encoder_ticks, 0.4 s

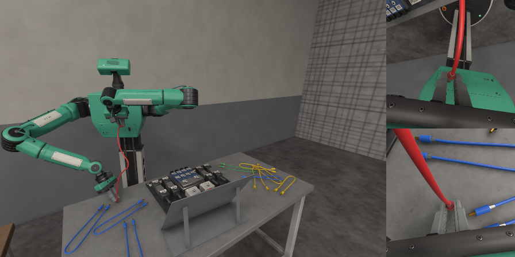R joints 79 20 -123 112 -140 38 -128, 423 42 34, 14 47 -87, 92 -39 -6, 13. L joints 108 33 -90 122 -37 91 -91, 310 81 433, -58 1 -81, -1 -100 0, 13. Torso joints 789. Base. Camera 1312 412 706, -96 7 -29, 7 100 1
2945,2275,643,3326,455,2475,591,13,3274,2419,1025,3431,1631,3086,1012,13,789,0,0,2048

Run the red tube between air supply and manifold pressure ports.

3016,2285,658,3384,522,2498,588,0,3275,2419,1026,3431,1632,3087,1012,0,789,0,0,2048
